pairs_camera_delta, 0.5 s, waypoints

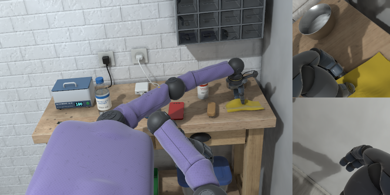R 153 211 1081, 10 86 50, 99 -7 -8, 83, tips 17 -11 104, 26 92 107, 7 92 107. L 437 17 1566, 19 97 15, -4 16 -99, 0, tips 26 -33 105, 26 -49 107, 7 -49 107. Camera 864, -11 -86 -50

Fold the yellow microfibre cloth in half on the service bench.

R: position x=+0 y=+0 z=+0 rotation rx=+0.1 ry=+0.1 rz=-0.1 | L: position x=+0 y=+0 z=+0 rotation rx=+0.1 ry=-0.8 rz=-0.5 grip=-1 thumb thumb_x=+0 thumb_y=-3 thumb_z=-1 index index_x=+0 index_y=+1 index_z=+0 middle middle_x=+0 middle_y=+1 middle_z=+0
